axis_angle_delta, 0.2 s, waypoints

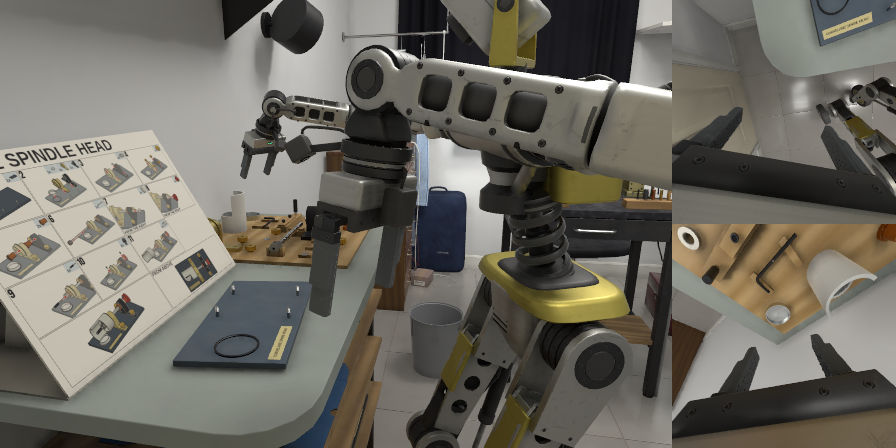R 492 -604 1016, 30 -33 -89, 76 65 1, 73. L 353 320 1031, 15 0 -99, -68 -73 -10, 110. Base. Camera 427 793 1229, -11 -96 -26, -99 12 -2

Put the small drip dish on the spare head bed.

right position: 1.7 -3.1 -3.3; rotation: -0.87 -0.49 0.00 3.0
left position: 0.0 0.0 0.0
base: 0.0 0.0 0.0
